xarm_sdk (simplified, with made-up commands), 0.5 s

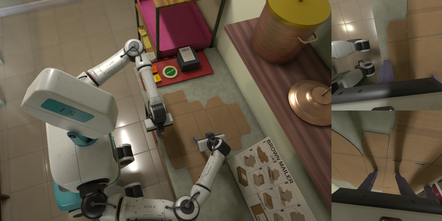R 568 -21 19, 1 54 -84, -100 1 0, 66. L 361 62 13, 0 0 -100, 100 1 0, 0. Base. Camera 229 -395 1215, 15 43 -89, 96 -29 2
right.set_servo_cartesian([567.8, -20.6, 18.7, -179.8, 32.8, -90.4])
right.set_gripper_position(436)
left.set_servo_cartesian([360.8, 61.8, 12.8, 179.7, -0.2, 90.5])
left.set_gripper_position(0)
base.move(0.0, 0.0, 0.0)

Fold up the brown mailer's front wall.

right.set_servo_cartesian([564.9, -19.7, -1.2, -180.1, 31.9, -90.2])
right.set_gripper_position(433)
left.set_servo_cartesian([378.5, 61.5, 43.9, 161.9, -0.2, 90.5])
base.move(0.1, -0.2, 0.0)
